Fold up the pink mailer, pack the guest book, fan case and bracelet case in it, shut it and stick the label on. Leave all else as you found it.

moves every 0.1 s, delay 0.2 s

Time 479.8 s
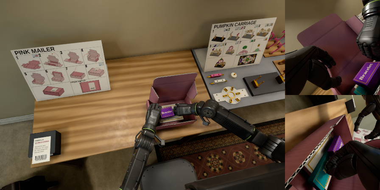C564 R566718332492590542402500482000t510532604i518537602m504541605r490542602l477543592e653671274 L533701322522575562478566428029t513479603i518439605m503437605r489435602l477433592e497672211

L511461504502492495500
L516450512502491495500
L520442517502489494500
L521438519502489494500
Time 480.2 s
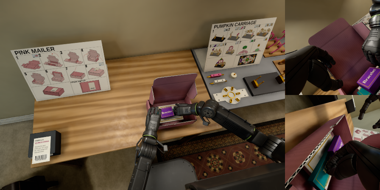C564 R566718332492590542402500482000t510532604i518537602m504541605r490542602l477543592e653671274 L533692318520574565487567427038t512486604i518435605m503435605r489435602l477433592e503671203

L521437519502489493500e530511520
L521438520502489493500e519510529
L518444522502490494500e506508537
L514454526502491495500e494507544
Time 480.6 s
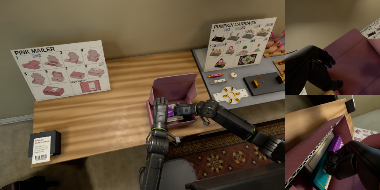C564 R566718332492590542402500482000t510532604i518537602m504541605r490542602l477543592e653671274 L539673323517571568499569428039t512486604i518435605m503435605r489435602l477433592e518676208

L508467534e478504551
L503478541501496498500e463499556
Ri502506503 L499487546e456495555
L496493545
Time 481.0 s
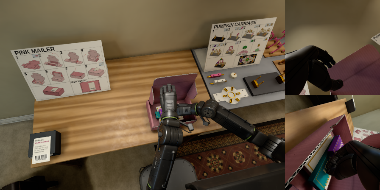C564 R566718332492590542402500482000t510532604i518537602m504541605r490542602l477543592e653671274 L543656331514569571511571430039t512486604i518435605m503435605r489435602l477433592e523679222

L497497533
L499500519
hold
hold
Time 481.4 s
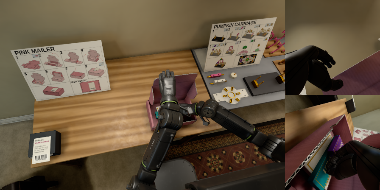C564 R566718332492590542402500482000t510532604i518537602m504541605r490542602l477543592e653671274 L541653344514568572512571431039t512486604i518435605m503435605r489435602l477433592e515678239

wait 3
L502503501
L503504502
hold
hold
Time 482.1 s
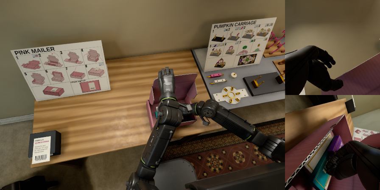C564 R566718332492590542402500483000t510532604i518537602m504541605r490542602l477543592e653671274 L541652346514568572512571431039t512486604i518435605m503435605r489435602l477433592e515678241

Rt501503499
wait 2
L501509506t500494500i500505500m500506500r500505500l500505500e477497496
L501517510t500490500i500510500m500510500l500510500e472495497
L500528510t501493499i500503500m500502500r500505500l500506500e474497492
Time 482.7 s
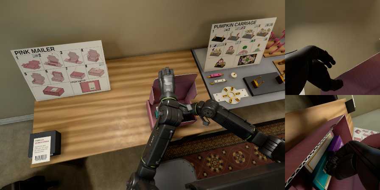C564 R566718332492590542402500483000t510531604i518537602m504541605r490542602l477543592e653671274 L541653346514568572512571431039t512486604i518435605m503435605r489435602l477433592e515678241

L501533506t501500500i500501500m500501500l500500499
L501527502t500498500i500503500m500503500r500505500l500503500
L502517500t500492498i500505499m500504499
Lt499500500i500501500m500502500r500502500l500502500
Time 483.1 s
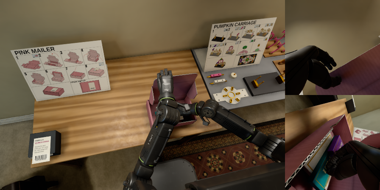C564 R566718332492590542402500482000t510531604i518537602m504541605r490542602l477543592e653671274 L541658349514568572512571431024t513478604i518441605m503441605r489441602l477440592e512677241

Lt500498501i500503501m500504500r500504500l500504500
Lm500504500r500506500l500505500
Lt500497500i500505500m500505500l500505500
Lt500495500i500507499m500505500r500506500
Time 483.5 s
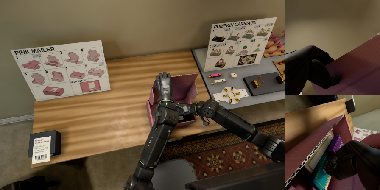C564 R566718332492590542402500483000t510531604i518537602m504541605r490542602l477543592e653671274 L541663349514568572512571431019t512476604i518444605m503445605r489445602l477443592e513678239

Lt500500499i500502499m500505500r500506500l500499500
Lm500505500r500506500
Lm500505500r500505500
L502502501m500505500
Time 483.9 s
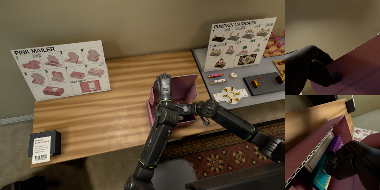C564 R566718332492590542402500483000t510531604i518537602m504541605r490542602l477543592e653671274 L541663349514568572512571431013t513475605i518449606m503451605r489453603l477447592e513678239

Lt501493499i500503499m500501499r501500499l500501500
Lt502482494i499509497m500502497
Lt503473489i499513495m500504496l501502500
Lt503475489i499513495r500503499
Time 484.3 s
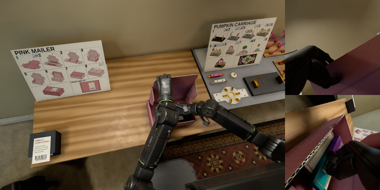C564 R566718332492590542402500483000t510531604i518537602m504541605r490542602l477543592e653671274 L541663349514568572512571431011t513476604i518449605m503457605r489457603l477446592e513678239

Lt502478490m501506497l500502500
Lt502478490i500512496m501507497e467492501
L502501502m501508497l500502499e450486509
Lt502477490r501503499e436478516
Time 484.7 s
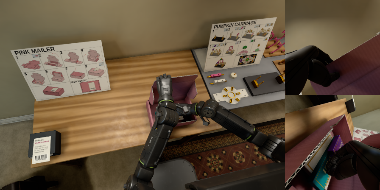C564 R566718332492590542402500483000t510531604i518537602m504541605r490542602l477543592e653671274 L541663349514569572512570430001t514469603i517453603m503457603r490458602l477448592e513678239

Le434473519
L502502500502500500500e439472515
L503504492509500501500e458483494
L504507484517500502500e479498469
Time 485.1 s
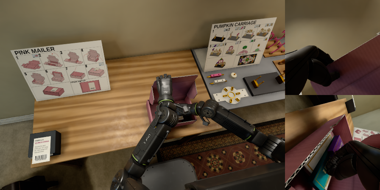C564 R566718332492590542402500482000t510531604i518536602m504541605r490542602l477543592e653671274 L541663349514569572512570430000t514469603i518454604m504458604r490458602l477450591e500673245

L505510477523500503500
L505515476525500504500e509513443
Ri502507503 L504520478525500505500e508509450
L505524482523500505500t500478489m500508495
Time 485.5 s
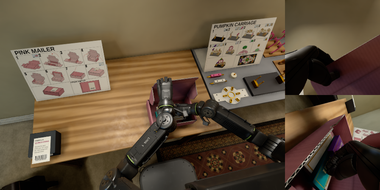C564 R566718332492590542402500483000t510531604i518537602m504541605r490542602l477543592e653671274 L541663345513559580512579440000t514469603i518454604m504458604r490458602l477450591e494671242

L504524488519500504500
L504520495515501502500t499483492i498512495m499511494r501506497l501501500
L502515506509501501500t498486494m499513493l500500501
L501512517
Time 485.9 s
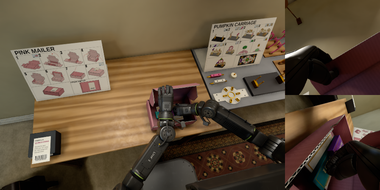C564 R566718332492590542402500483000t510532604i518537602m504541605r490542602l477543592e653671275 L542667339509537592507592462000t515463601i519453604m506455605r490456603l477450591e499675230

L499512529
L497512535r501508496l500502500
L496513534
L497513527500499500500
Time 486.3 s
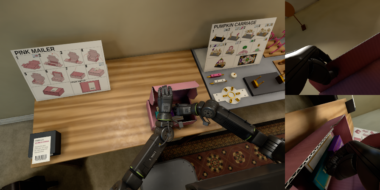C564 R566718332492590542402500482000t510532604i518537602m504541605r490542602l477543592e653671275 L542669341510529595505595471000t513463602i517453604m501455605r490455603l477449592e499674234

L499514516503499501500
L500517505507499501500i500511495m504514491r501508496l500501500
L501522494513499502500
L503525488517500502500
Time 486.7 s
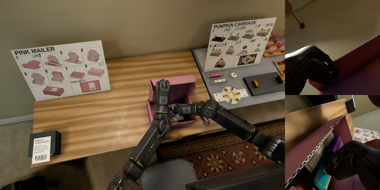C564 R566718332492590542402500483000t510531604i518537602m504541605r490542602l477543592e653671274 L541671350510528596505596472000t513464602i517454604m501455605r490455603l477451592e499674242

L503521489514500502500t499484493i500509497l500501500
Lt499483492i500507497
hold
hold
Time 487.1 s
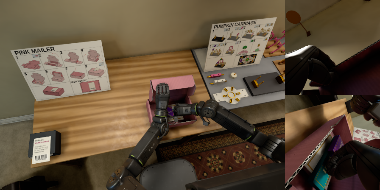C564 R566718332492590542402500483000t510531604i518537602m504541605r490542602l477543592e653671274 L541676348509512599502599487000t513467603i517456603m503455605r490455603l477452592e499673245

L501507501i500505498l500501500
Lm502512493r501507497
R508499496500500500500 L503507499t500491497i500502499m501507497r500504498
R514481490502500500500 L505508496496500499500t500501500i500501500m500501500r500501500l500499500
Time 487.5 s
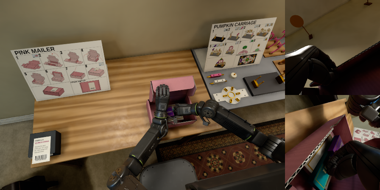C564 R566718332492590542402500482000t510531604i518537602m504541605r490542602l477543592e653671274 L541677347509509599501600491000t512467603i517456603m502454605r490455603l477453592e499673246

R521468486503501500500e513499486 L507509492494499499500i500499500m501500500r500499500l500498500
R526461486503501501500t500503499i500502501e517496487 L509508489493499499500t500502500m500499500l500497500
R534467489501501503500t501512495i499494498m500497498 L511507486494499499500t501502500i500499499m500500499r501500499l500497500
R543475494499501504500t502521489i498488495m500494496 L510508487494499499500t501503500i500499499m500500498r501499499l500496500
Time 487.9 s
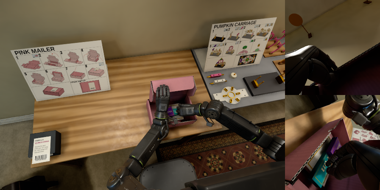C564 R570712329493590544401500483000t511533603i520543605m504541605r490542602l477543592e657670272 L542678346508512599502599488005t512469603i517453604m502450607r489451604l477452592e499673244

R553481500498501506500t502518491i498490496m500495497 L510508488494499499500t501510500i500490500m500491499r500492498l499489500
R562484503497501507500t500506497i497498499m500497498 L510508489493499499500t500516501i500481501m502489498r500488498l498485500e497502480
R564487505496501507500t498494503i498504502m500499500 L510508488493499499500t500518501i501475500m502481497r501483498l500486500
R559488507496502507500e533473495 L510507487494498500500t500515500i501475498m502484497r501482497l500487500
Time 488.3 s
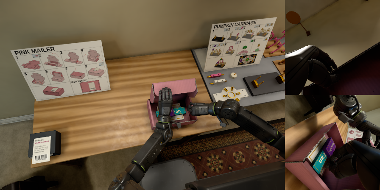C564 R580704328490589544401497484000t512541600i520537603m503541605r490542602l477543592e669664269 L544679342507517598503598483014t513473604i517449604m501445606r489445604l477446592e501674240

R547489511495502507500t499495502i500502501m501499500e520480500 L510507487494498500500t500509500i501491500m502486497r501486497l501492500
R536490517494502507500 L509506488494498500500i500502501m501496500r501491498
R524489527491502507500 L509506488494499499500i500507501m500502501r500501501l502499500
R513487538488503508500 L509506488495499499500m499506502r499506502l501499500
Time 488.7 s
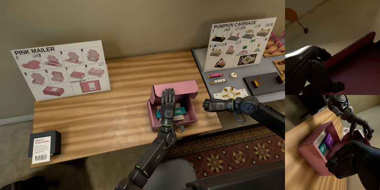C564 R599699331483590540402488487000t511539601i519541605m503541605r490542602l477543592e683653267 L548681338506524597504597476058t513493604i518422604m504422603r490422600l476426592e503676235

R504484550484504509500 L508506491496499499500i500505501m499505502l501499500
R499481559482505510500 L506505494i500505501m500505502r499504501
R495480564481505511500 Lm500505501r500504501l500501500
R494480564481505511500t498496500m500500499 Li500504500m500506500l499501500
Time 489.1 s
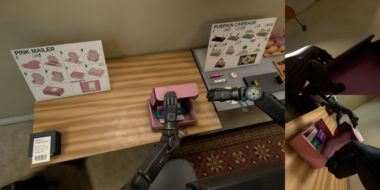C564 R603694343477593528403478493000t511538601i519541605m504541605r490542602l477543592e682652273 L550682334505529596506595471056t512494604i517426605m503425605r489425601l477424591e505676231

R491481557482505510500 L502503500r501504501
R487483546484504509500
R481486532489502507500t498496501i501501500 Li501502500m501505500
R475488520494499504500m499500500
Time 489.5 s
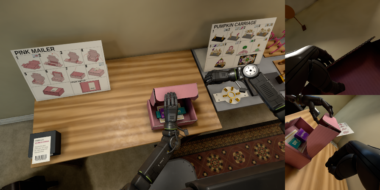C564 R599688361467594509406467504000t511538601i519541605m504541605r490542602l477543592e668654290 L550683334504529595506595470054t512494604i517429605m503427606r489427603l477426592e506677230

R465489508497495501500i500501500 Lr500502499
R454488499499493500500t498490503i500503501m500501501
R444488493500491500500i500502501m500501501 Lm501504499
R437487489500490500500t499493502i500501501
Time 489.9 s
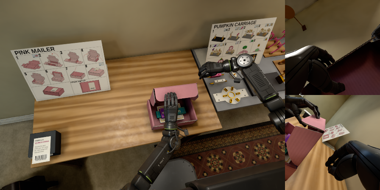C564 R590683367463593501407463505000t511536601i520543605m503542605r490542602l477543592e658652299 L550682334504529595506595470053t512494604i518429605m503428606r489428602l476425591e506677230

R434488484500491500500t500499501i499499500 Li499500500
R434490480500493500500t501501501
R438494476t502502500i499498499
R445497475t502504500
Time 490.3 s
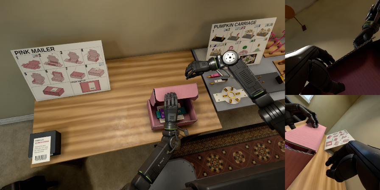C564 R570679363463593496407463495002t509528604i519544606m503543606r490542602l477543592e649652304 L550682334505529595506595470053t512494604i518429605m504428605r489428602l476425591e506677230

R461499472500499501500e481507499 L502504494497500500500i500499500
R480500467t501503500 L504507485495500500500
R496502464t501503500i499500500 L505512474492500499500m500504499
R504504462t501503500 L507516467490500499500
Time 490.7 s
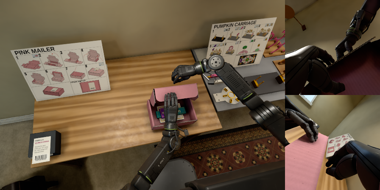C564 R554677356464593496407464493000t511531604i519542605m503543606r490542602l477543592e641654304 L550683334505530595506595470053t512494604i517429605m504428605r489428602l476425591e506677230

R507508462t501503500m501499499 L507520464488500499500r501501501
R506512464t502505499i499497499m501498499 L507524464487500499500m499507500
R506517468t503514494i499491496m501495497 L506526467487500498500
R505522472t502514494 L505527470488500498500
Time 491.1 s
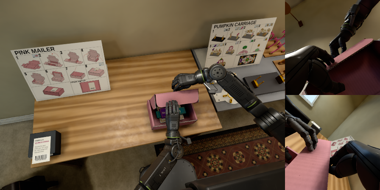C564 R554678343463593496407463493000t512534604i518543605m503542605r490542602l477543592e647658299 L552687323505540592507591460054t512494604i517428605m504426605r490427602l476425591e506677221

R504529482t501504499i500496499m500498500 L504527475489500498500r499500500
R502536495t501500500i500498500m500499500 L503525481491500499500
R501540507500500500500 L503523485493500499500r499499499
R499541514i500497499 L502522489495500499500m501500500
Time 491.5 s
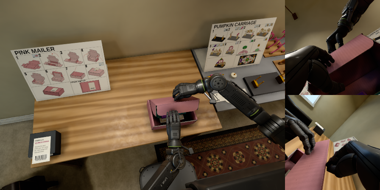C564 R555684335463593496407463493000t512536603i517543605m504541605r490542602l477543592e652661293 L554694315506550587509586450052t512494604i517428605m503430605r490428603l476425591e506675213

R499534514t500503499i500497499 L502518492496500499500m500496500
R500522509 L501513495
Lm500497500
Rt502509497i499494498m500498499 Lm500498500
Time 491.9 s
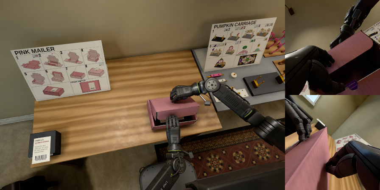C564 R555696338463593496408463493000t512534604i518542606m504541605r490542602l477543592e647663292 L555701310507555583510583444052t512494604i517428605m503430605r490427601l476425591e506675211

Rt503518492i499489495m500496497 Lm500498501
Rt504524488i498485493m500493496 Lm500498501r499501501
Ri498485493 L501503501m500497501
R502505498501500500500m501494497 L501509499
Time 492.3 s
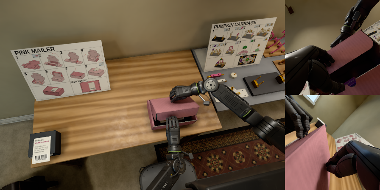C564 R554698339463593496407463493000t512538603i519542606m503541605r490542602l477543592e646664292 L555702309507556583510582444052t512494604i517428605m503430605r490428602l476425591e506675210

R503508497 L502517497499501500500m500496500r499499501
R502511496m502495497 L502524495496501500500
R502514494 L502527493493500500500
R502517492t503514493i498487495m501496498 L502527491490500499500
